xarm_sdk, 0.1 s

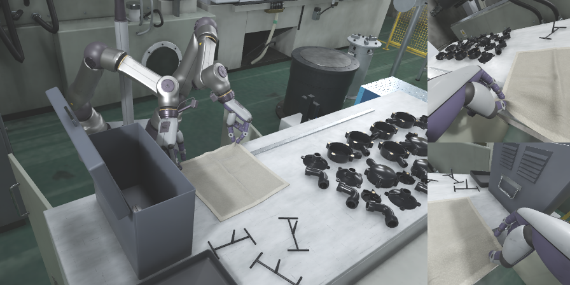R 547 126 41, 16 31 -94, 83 -56 -4, 15, tips 17 25 137, 25 77 138, 6 36 99, -11 30 89. L 460 360 45, 19 -13 -97, -47 -88 3, 0, tips 19 -42 135, 23 -59 136, 6 -32 79, -11 -28 71. Camera 1432 -78 764, -77 28 -57, 29 95 8
right.set_servo_cartesian([546.8, 126.4, 41.2, -177.3, -20.1, 55.2])
right.set_gripper_position(121)
right.move_thumb(16.7, 25.1, 136.5)
right.move_index(24.8, 76.8, 138.3)
right.move_middle(5.5, 36.5, 98.6)
right.move_ring(-10.9, 30.3, 88.6)
left.set_servo_cartesian([460.3, 359.9, 45.0, 178.4, -13.5, -27.9])
left.set_gripper_position(0)
left.move_thumb(18.7, -42.0, 135.5)
left.move_index(23.2, -59.4, 136.0)
left.move_middle(5.5, -32.0, 79.1)
left.move_ring(-11.0, -28.0, 70.6)

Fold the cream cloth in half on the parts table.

right.set_servo_cartesian([546.0, 126.0, 41.2, -178.8, -20.3, 57.8])
right.move_thumb(16.5, 25.0, 137.2)
right.move_index(24.9, 76.9, 138.3)
right.move_middle(5.5, 36.7, 99.0)
right.move_ring(-10.9, 30.4, 88.7)
left.set_servo_cartesian([460.6, 359.9, 44.8, 178.4, -13.5, -27.9])
left.move_thumb(18.9, -57.7, 129.5)
left.move_index(22.2, -46.7, 130.5)
left.move_middle(5.5, -31.2, 79.4)
left.move_ring(-10.9, -28.2, 70.2)
